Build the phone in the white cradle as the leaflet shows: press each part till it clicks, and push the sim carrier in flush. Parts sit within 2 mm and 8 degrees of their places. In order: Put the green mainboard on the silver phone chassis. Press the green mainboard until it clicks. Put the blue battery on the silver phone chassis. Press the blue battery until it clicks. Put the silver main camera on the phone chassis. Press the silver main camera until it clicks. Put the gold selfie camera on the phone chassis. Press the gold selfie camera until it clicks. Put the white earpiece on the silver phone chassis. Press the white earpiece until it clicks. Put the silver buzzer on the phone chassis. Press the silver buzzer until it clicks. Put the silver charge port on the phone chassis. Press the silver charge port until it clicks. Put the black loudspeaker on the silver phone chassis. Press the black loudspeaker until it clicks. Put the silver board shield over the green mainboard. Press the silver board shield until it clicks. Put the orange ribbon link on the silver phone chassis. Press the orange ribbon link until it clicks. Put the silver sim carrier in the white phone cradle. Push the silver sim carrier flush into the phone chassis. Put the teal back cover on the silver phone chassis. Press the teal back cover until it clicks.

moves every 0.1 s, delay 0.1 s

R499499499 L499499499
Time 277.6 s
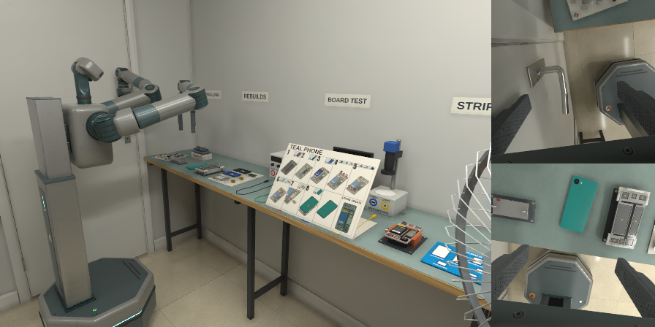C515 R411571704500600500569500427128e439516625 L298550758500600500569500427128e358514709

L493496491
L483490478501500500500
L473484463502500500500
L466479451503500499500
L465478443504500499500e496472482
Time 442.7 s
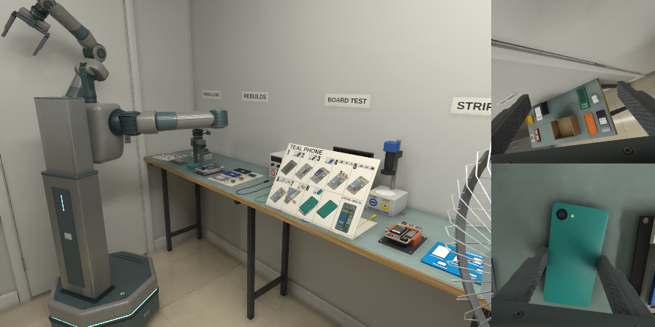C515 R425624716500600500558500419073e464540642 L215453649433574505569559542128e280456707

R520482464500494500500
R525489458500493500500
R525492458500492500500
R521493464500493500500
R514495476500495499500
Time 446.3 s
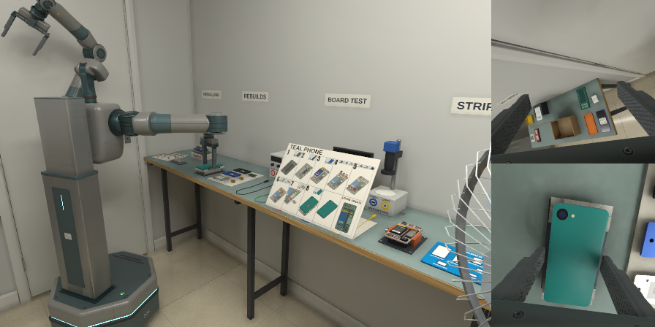C515 R446621688500600500567500426082e466545606 L215453648433574505569559542128e280456707

hold
hold
hold
hold
R499499500500500500460
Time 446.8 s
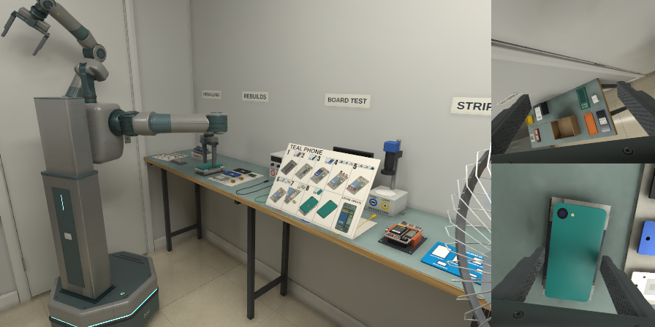C515 R446619688500600500567500426082e466545606 L215453648433574505569559542128e280456707

R499499500500500500460
R499499500500500500460
R499499499500500500460
R499498499500500500472
hold
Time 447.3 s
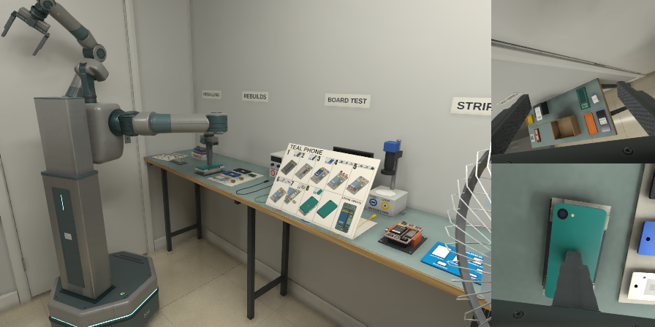C515 R446619688500600500567500426000e466545606 L215453648433574505569559542128e280456707

R499500500
R499504500
R499509500
R499513499
R498513499
hold
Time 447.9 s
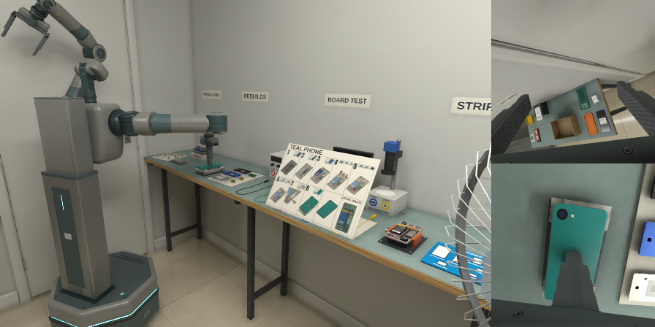C515 R446620688500600500567500426000e466545606 L215454648434575505569559542128e280456707

hold
hold
hold
hold
R498499499e499496499
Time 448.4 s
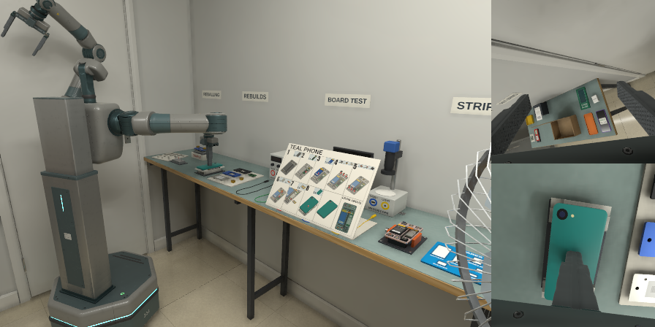C515 R446620688501600500567500426000e466545606 L215454648434575505569559542128e281456708

R498487498500500500540
R495475491500500500540
R492463483501500500540
R488454473501500500540
R486450467500500500537
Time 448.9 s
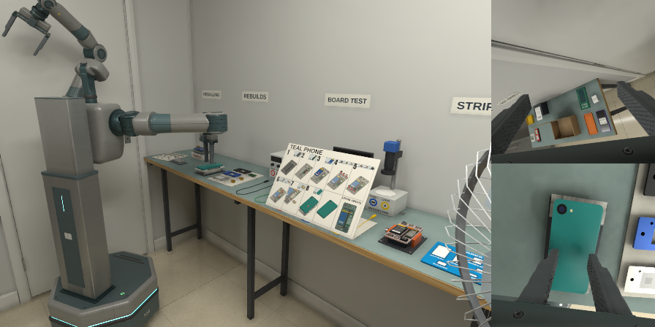C515 R445612684500600501567500426073e466544601 L215453649433574505569559542128e280456707

R486449465
R486450465
R487455468
R489462473
R492474481
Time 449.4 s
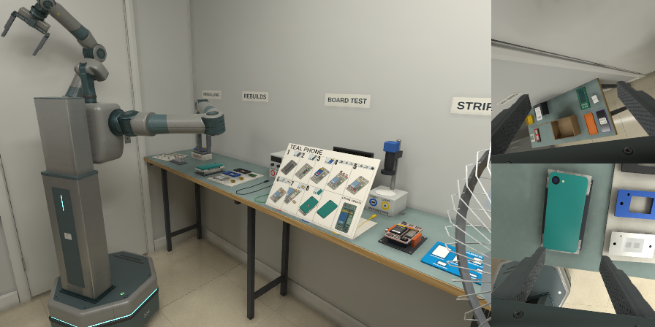C515 R440594672500600501567500426080e463544592 L215453648433574505569559542128e280456707

hold
hold
hold
hold
hold
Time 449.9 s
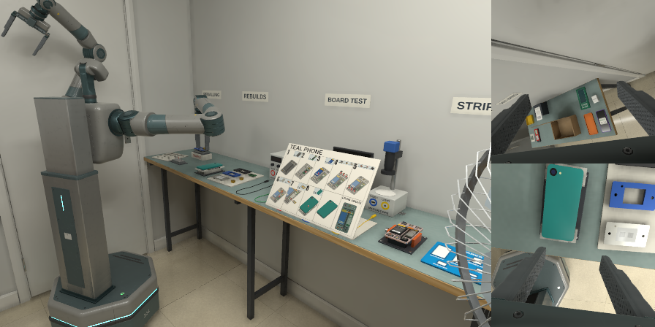C515 R439591669500600500567500426080e463543591 L215453649433574505569559542128e280456707

hold
hold
hold
hold
hold
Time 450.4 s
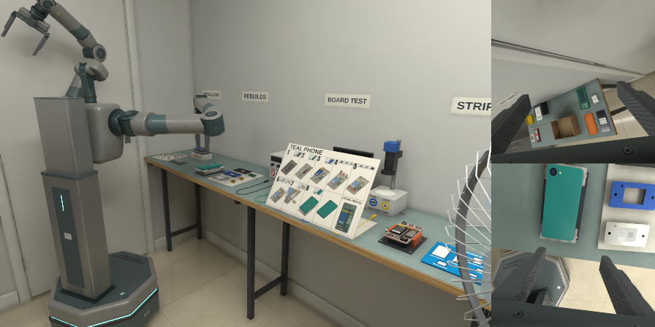C515 R439591669500600500567500426080e463543591 L215453648433574505569559542128e280456707

hold
hold
hold
hold
hold
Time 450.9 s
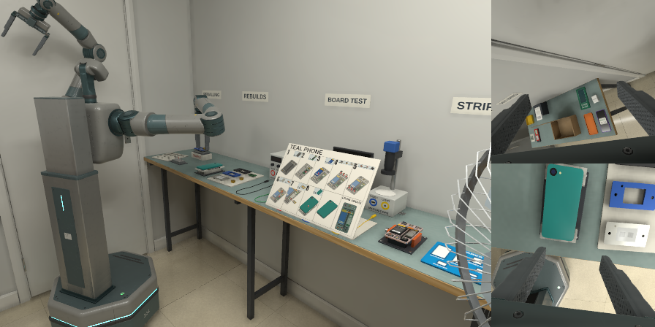C515 R439591669500600500567500426080e463543591 L215453648433574505569559542128e280456707

done
